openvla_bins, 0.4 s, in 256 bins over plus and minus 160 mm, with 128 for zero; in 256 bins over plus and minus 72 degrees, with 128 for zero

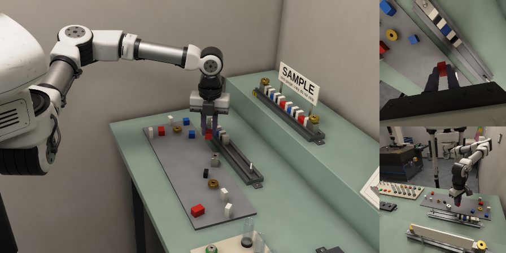R 58 13 1258, 0 86 52, 99 8 -13, 19. Base. Camera 751, 1 -85 -52

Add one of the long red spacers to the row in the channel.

167 124 137 128 90 104 26 128 128 128
